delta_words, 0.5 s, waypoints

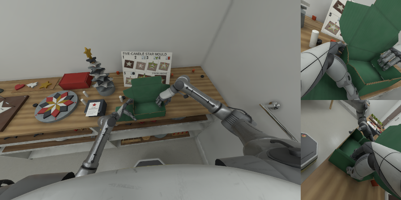R 102 639 426, 0 100 0, -98 0 -21, 13, tips 18 46 131, 24 75 134, 6 74 134, -11 76 131. L -105 655 395, 90 43 12, 12 3 -99, 104, tips 6 31 123, 25 -135 118, 7 -134 120, -11 -132 119. Base. Head -4 53. Camera 692, 0 80 59, 100 0 0

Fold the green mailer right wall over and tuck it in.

R left 1 down 4 near 1 tipaway 0 close 13t503526487i499482495m500494498r500498500 L left 1 down 1 away 1 tipaway 0t501498497i500502501m500500500r500501500 B500500500 E501500
